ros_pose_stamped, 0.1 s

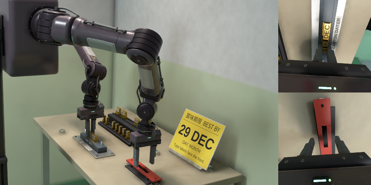R 405 -275 899, 0 0 -100, -100 1 0, 58. L 342 87 904, 0 0 -100, -100 1 0, 12. Base. Camera -332 -1431 1513, 50 83 -24, 86 -51 5
right_pose: {position: {x: 0.4046, y: -0.2748, z: 0.8992}, orientation: {x: -0.705, y: 0.709, z: 0.003, w: 0.000}}
right_gripper: {position: 0.0583}
left_pose: {position: {x: 0.3416, y: 0.0872, z: 0.9036}, orientation: {x: 0.705, y: -0.709, z: 0.000, w: 0.001}}
left_gripper: {position: 0.0120}
base: {forward: 0.0000, left: 0.0000, turn_left: 0.000}

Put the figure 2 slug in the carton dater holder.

right_pose: {position: {x: 0.4038, y: -0.2745, z: 0.8814}, orientation: {x: -0.702, y: 0.712, z: 0.000, w: 0.004}}
left_pose: {position: {x: 0.3407, y: 0.0867, z: 0.9028}, orientation: {x: 0.705, y: -0.709, z: 0.000, w: 0.002}}
left_gripper: {position: 0.0000}
base: {forward: -0.0002, left: 0.0001, turn_left: 0.000}
